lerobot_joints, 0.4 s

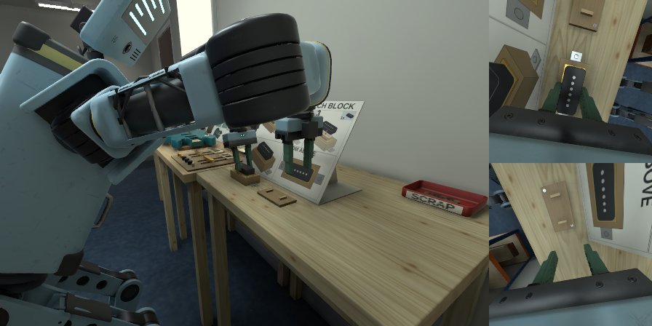R joints -25 111 63 107 102 -92 134, 469 -403 114, 1 -1 -100, 99 -16 1, 51. L joints 129 -5 -99 71 -73 71 -25, 499 -148 50, -4 -25 -97, -99 15 0, 35. Torso joints 354. Base. Camera 23 -746 285, 60 75 -28, 78 -63 -3
{"right_j1.pos": -25.1, "right_j2.pos": 110.9, "right_j3.pos": 63.3, "right_j4.pos": 106.7, "right_j5.pos": 101.9, "right_j6.pos": -92.0, "right_j7.pos": 134.2, "right_grip.pos": 46, "left_j1.pos": 129.2, "left_j2.pos": -5.3, "left_j3.pos": -98.6, "left_j4.pos": 71.0, "left_j5.pos": -73.0, "left_j6.pos": 70.6, "left_j7.pos": -25.0, "left_grip.pos": 32, "t1.pos": 354.1, "forward.pos": 0.0, "left.pos": 0.0, "turn_left.pos": 0.0}

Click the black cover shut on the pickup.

{"right_j1.pos": -25.1, "right_j2.pos": 110.9, "right_j3.pos": 63.3, "right_j4.pos": 106.7, "right_j5.pos": 101.9, "right_j6.pos": -92.0, "right_j7.pos": 134.2, "right_grip.pos": 46, "left_j1.pos": 129.2, "left_j2.pos": -5.3, "left_j3.pos": -98.6, "left_j4.pos": 70.9, "left_j5.pos": -73.0, "left_j6.pos": 70.7, "left_j7.pos": -25.0, "left_grip.pos": 45, "t1.pos": 354.1, "forward.pos": 0.0, "left.pos": 0.0, "turn_left.pos": 0.0}
